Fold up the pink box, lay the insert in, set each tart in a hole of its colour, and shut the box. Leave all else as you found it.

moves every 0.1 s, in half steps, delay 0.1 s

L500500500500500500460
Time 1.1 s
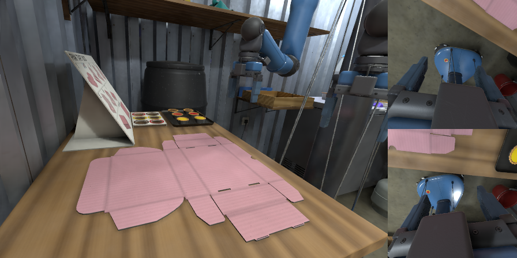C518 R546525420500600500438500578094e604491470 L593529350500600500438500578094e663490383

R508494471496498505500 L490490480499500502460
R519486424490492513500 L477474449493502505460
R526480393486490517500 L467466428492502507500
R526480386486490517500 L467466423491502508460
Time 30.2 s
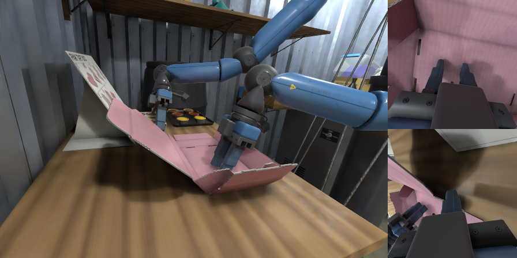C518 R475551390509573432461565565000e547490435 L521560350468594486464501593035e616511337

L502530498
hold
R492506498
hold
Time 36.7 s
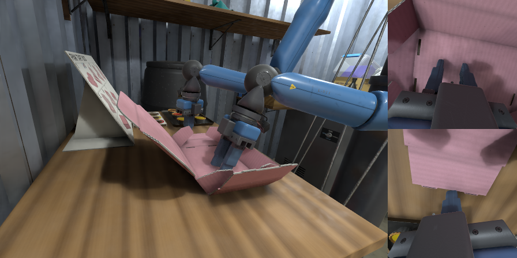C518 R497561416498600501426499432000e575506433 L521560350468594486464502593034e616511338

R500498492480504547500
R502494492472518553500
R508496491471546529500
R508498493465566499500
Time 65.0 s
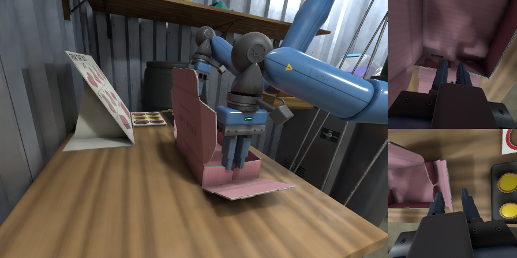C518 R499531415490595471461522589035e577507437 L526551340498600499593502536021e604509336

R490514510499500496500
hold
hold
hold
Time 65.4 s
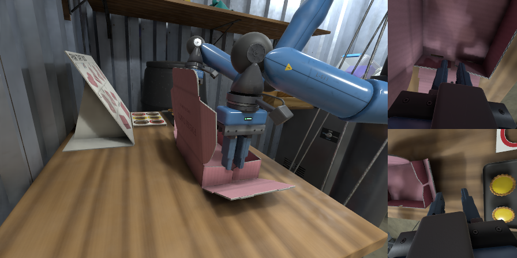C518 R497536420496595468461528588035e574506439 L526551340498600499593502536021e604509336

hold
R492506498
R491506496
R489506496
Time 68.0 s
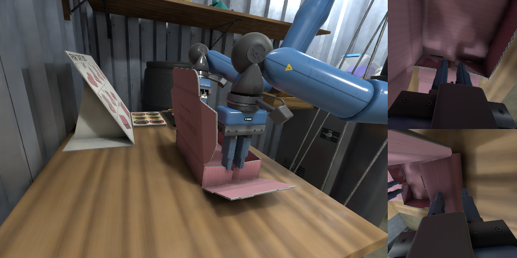C518 R506543393506590458464541584035e578508434 L526551340498600499594502535021e604509336

R500526492 L502512498
R498514498506500501500 L502506498
R498516500515502507500
R498522498524504513500
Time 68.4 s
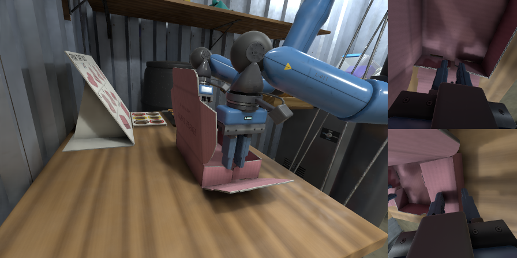C518 R507547390504593463463535586036e580508432 L526551340499600500594501535021e604509336

R498526498529504518500
R498526498528504520500
R498526500524506523500
R495526503519506527500
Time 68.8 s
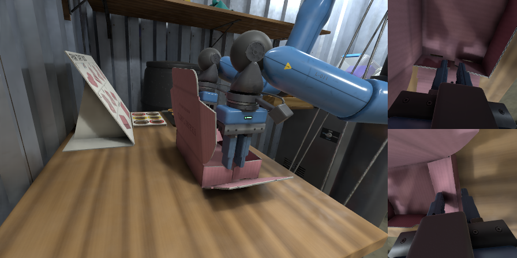C518 R507551390491598482463514592035e585509431 L526550340500600500594500535021e604509336

R491522504508504528500
R487518505498502530500
R487514505491500533500
R487510503491500533500
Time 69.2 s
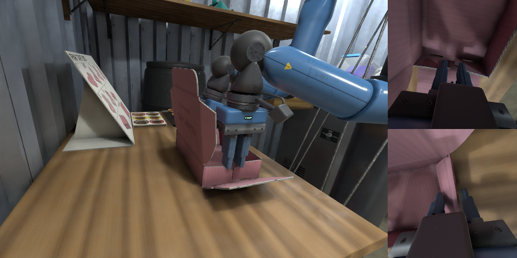C518 R506555390470595488465501594036e594511433 L526550340499600500594500535021e604509336

R485506501491500533500
R486504499489500532500
R486502499489500532500
R486500499489500532500
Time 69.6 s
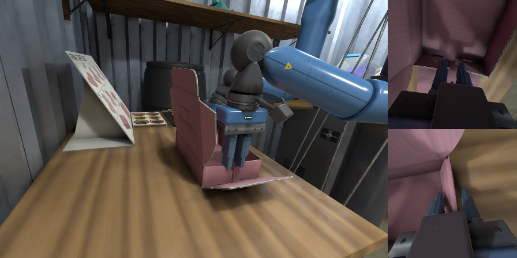C518 R504556390448583480464500593036e605512439 L526550340499600500594501535022e604509335

R488498499489500532500
R488498497489502530500
R492498498494502519500
R496500501498500508500
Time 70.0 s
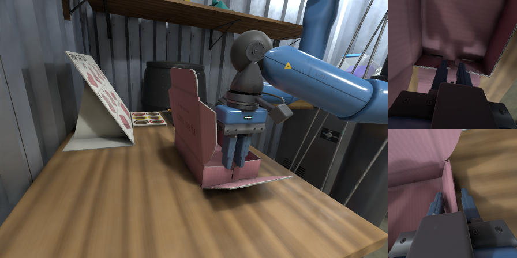C518 R502556389431567474465500594035e612512443 L526550340499600500594501535022e604509336

hold
hold
R494502499500498500464
R490502498502498500500
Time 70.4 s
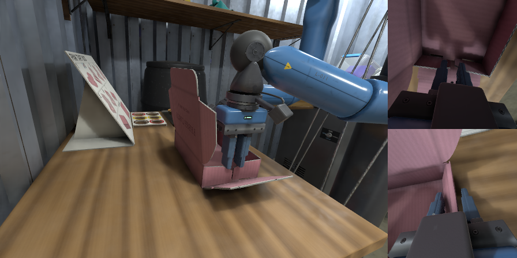C518 R502556389428564473465500594036e613512443 L526550340499600500594501535022e604509335

R489502502508504502500
R492502509512512503500
R494508509516518503500
R491506506515520505500
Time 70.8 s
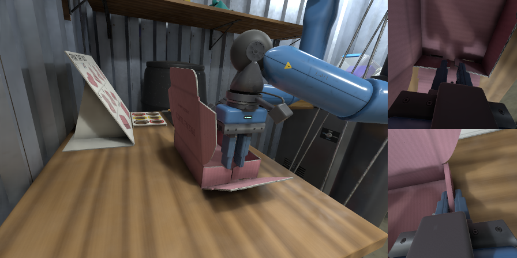C518 R501555390427564475465498594013e613512443 L526550340499600500594501535022e604509336

R491504504512516503500 L504510499
hold
R491506504508512502500
hold
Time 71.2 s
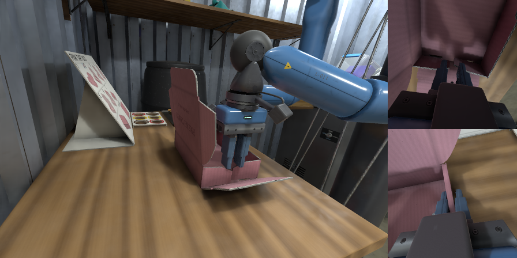C518 R501555390425564481470493595015e612512443 L526550340499600500594501535022e604509336

hold
R492516500502504498508
R495528497497498497500
R494534499497498497500
R494538501498500498508
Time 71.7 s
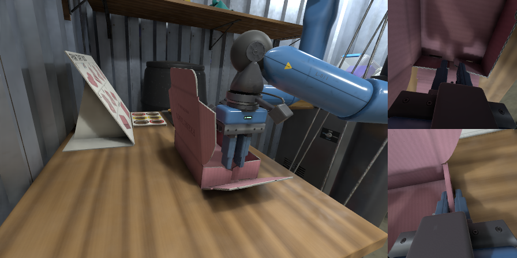C518 R501556389427564476466496594014e612512443 L526550340499600500594501535021e604508336

R496542501500502498500
R494536501498500500508
hold
R492534500
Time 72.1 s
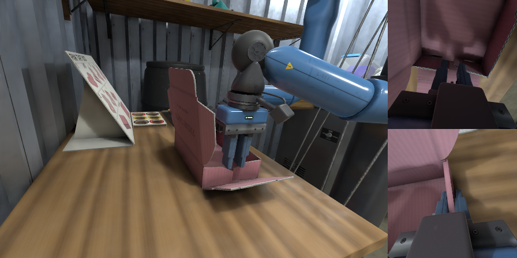C518 R501557389430566474464499593014e612512442 L526550340499600500594501535022e604509335

hold
hold
hold
hold
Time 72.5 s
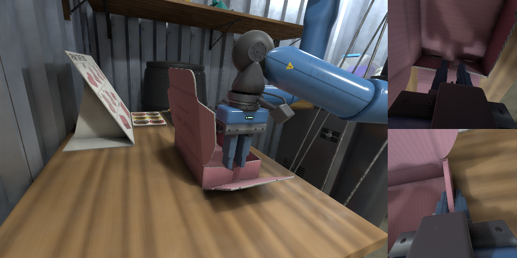C518 R501558389430567474464499593014e611512442 L526550340499600500594501535022e604509335

L501472494499482506513
L503438488499462514500
L502432482502448521500
L503444478505440524500
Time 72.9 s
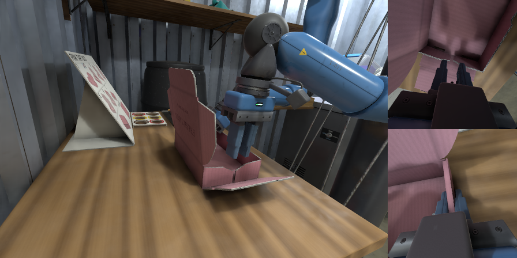C518 R501558389431567474464499593014e611512442 L527541339491600499585509552022e607509335

L503458474510436521500
L505468468513436517500
L508482463516436510500
L512494455522436505500
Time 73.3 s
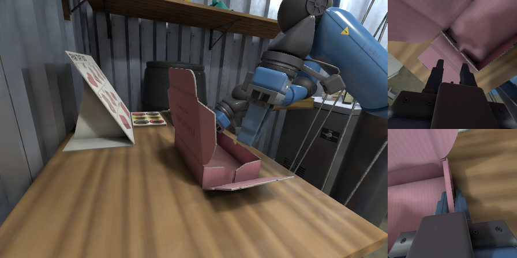C518 R501558389431567474464499593014e611512442 L530532332476597498548513587035e614511334

L512502452524436501500
L512506452527438500500
L515508450529438498500
L516510446529440498500
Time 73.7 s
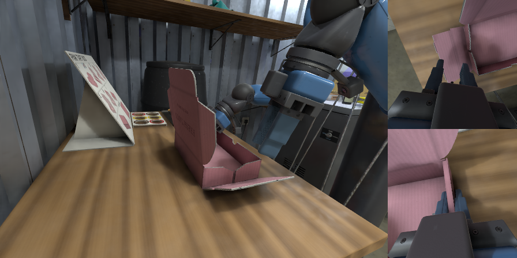C518 R501558389431567474464499593014e611512442 L534532322474596506501494600035e618511332

L517532438530454494500
L520550435530468492500
L512536455520484494500
hold
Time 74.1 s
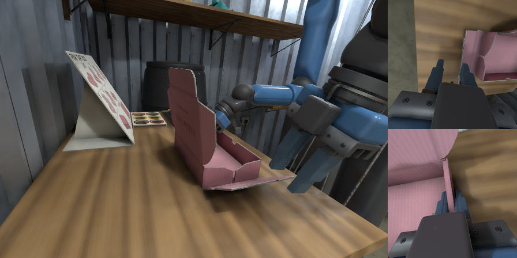C518 R501558389431567474464498593014e611512442 L540539309474595519469473591035e621512331

L494504499498500500500
hold
hold
hold
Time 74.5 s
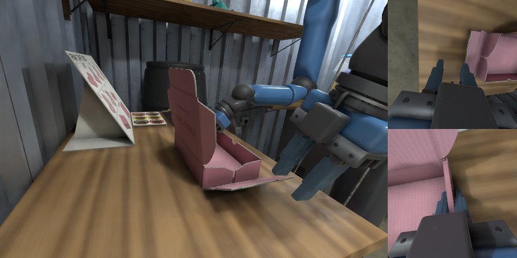C518 R501558389431567474464498593014e611512442 L540539308474595519469473591035e621512330

L492502498
L493520496503500497500
L491554494508500491500
L487560501510502492500
L481538521509502494500
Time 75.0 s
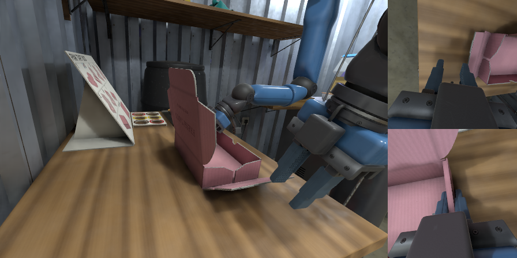C518 R501558389431567474464498593014e611512442 L540542308475595521468472591035e621512330

L476508538507500495500
L474482544504500499500
L474470548504500501500
L473472551506500501500
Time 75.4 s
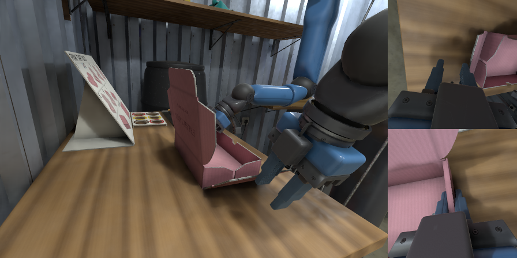C518 R501558389431567474464498593014e611512442 L536547315479594527468467589035e618511329

L472478553508502502500
L472486553507502504500
L473494551507500504500
L475502550510500502500
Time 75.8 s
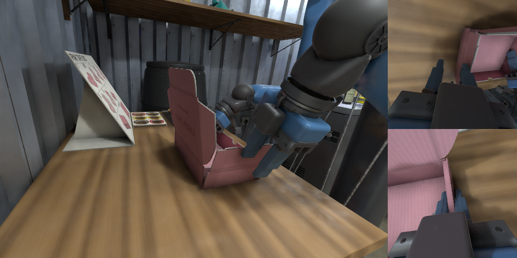C518 R501558389431567474464498593014e611512442 L531541327477592531469463587035e616511330

L480506537
L488506516
L493504503502502500500
hold
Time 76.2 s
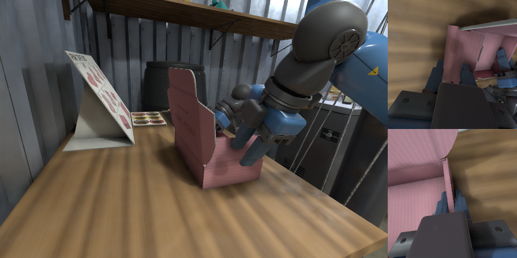C518 R501558389431567474464498593014e611512442 L528541334476591535470459586035e616511331

hold
L488514516498498500500
L483526531497498497500
L486538528487498493500
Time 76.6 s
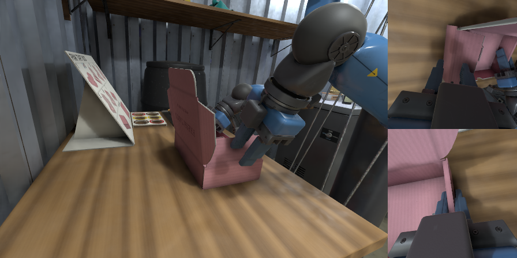C518 R501558389431567474464498593014e611512442 L527542336475590535470458586035e616511331

L492544517475498491500
L494540507469496491500
L495534503465496491500
L496530499464496494500
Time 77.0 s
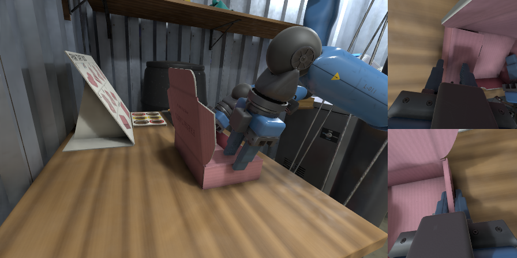C518 R501558389431567474464498593014e611512442 L526548340478595523467471590035e615511333

L495530497465496501500
L493530494469494510500
L492526490475496519500
L491522486480498526500
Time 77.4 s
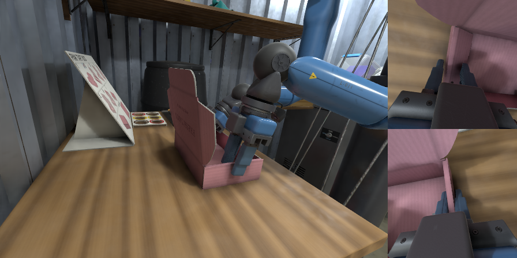C518 R501558389431567474464498593014e611512442 L526553340477597495463496593035e617511335

L489518485481498531500
L488512487483500531500
L486506491485500532500
L484504490485500534500
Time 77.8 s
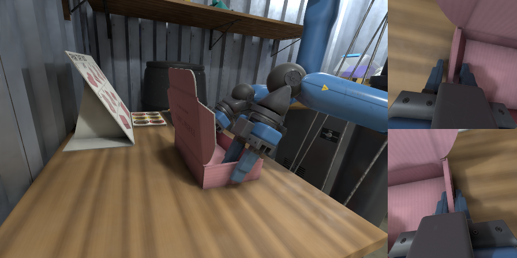C518 R501558389431567474464498593014e611512442 L525556339459589483462500593035e628512334

L484504490485500534500
L486504491485500532500
L487502493487500530500
L491502494492500519500
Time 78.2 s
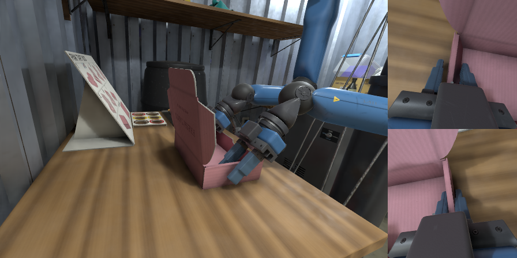C518 R501558389431567474464498593014e611512442 L522555337435572474462500593035e636512332

hold
hold
L495506497498500500465
hold
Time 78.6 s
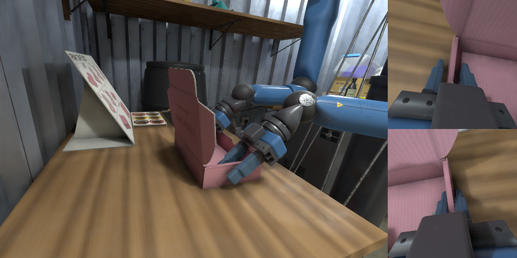C518 R501558389431567474464498593014e611512442 L522555337429565472463500593035e639511331

hold
hold
hold
L496504491
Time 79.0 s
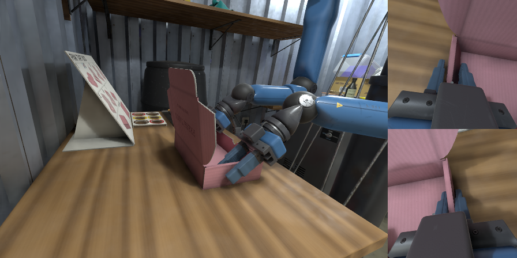C518 R501558389431567474463499593015e611512442 L521555338429564472463499593026e639511331

L495506495497496497500
L495506497491492496500
L495506495489486494500
L495508493489482494500
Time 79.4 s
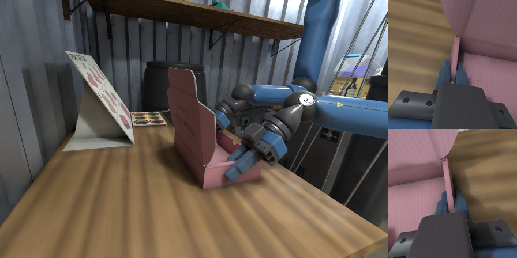C518 R501558389431567474463499593014e611512442 L522555336430564469461502592013e639511331

L496508491487480493500
hold
L495508495493486496500
L493508494
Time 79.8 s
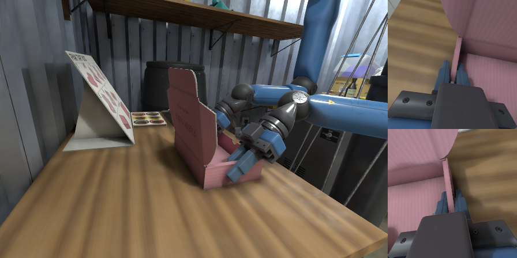C518 R501558389431567473463499593014e611512442 L522555336433564463457507590015e636512332

hold
R491530504496504507500 L491510496495488497508
L490520498500494498500
L490530500504502501500
L489536502506504501500
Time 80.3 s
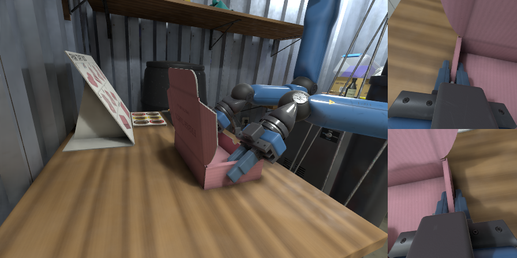C518 R501558389431567473463499593014e611512442 L523555336432564464457506590015e637512332

L490540500504500499500
L488532499502502500500
L488532497499502504500
L488532497
